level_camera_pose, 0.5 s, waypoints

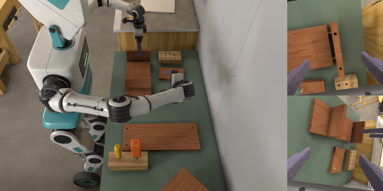R 108 954 827, -25 67 70, -1 -72 69, 121. L -33 1044 1232, 2 100 1, 1 -1 100, 128. Base. Camera 1180, -1 78 62, 100 1 0
R527739457475567570499428569121 L492761558502600501501499600128 B500500500

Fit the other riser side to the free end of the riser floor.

L519763539515599500505500600128
